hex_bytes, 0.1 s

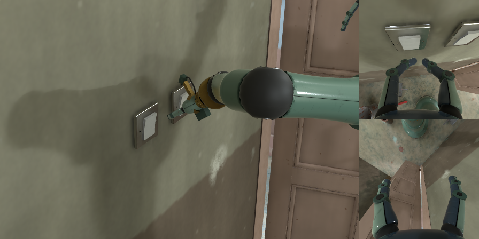R 427 433 1332, 0 100 0, -98 0 -21, 83, tips 0 -50 96, 0 49 97. L -7 594 1190, -57 62 54, 68 0 73, 7, tips 0 9 96, 0 -8 97. Camera 1930, 0 45 89, 100 -1 0

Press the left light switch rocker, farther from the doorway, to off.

7FF80680180080080000080080080080080080080D7C189C800800800EBB800800800800800800
